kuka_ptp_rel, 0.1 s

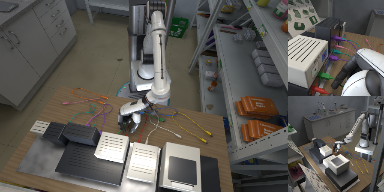R joints 9 6 115 -73 67 128, 576 -251 62, 44 -21 -87, -42 -91 1, 3, tips 22 48 176, 23 83 177, 9 62 104, -14 57 93, -30 56 84. Torso joints 342. Base. Camera 866 -269 810, -54 18 -82, 23 97 5

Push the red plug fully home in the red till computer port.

PTP_REL {A1 0.06, A2 0.34, A3 -0.06, A4 -0.10, A5 -0.24, A6 0.32}
GRIP(6.1)
SET_thumb({thumb_x 0.6, thumb_y 1.0, thumb_z 0.0})
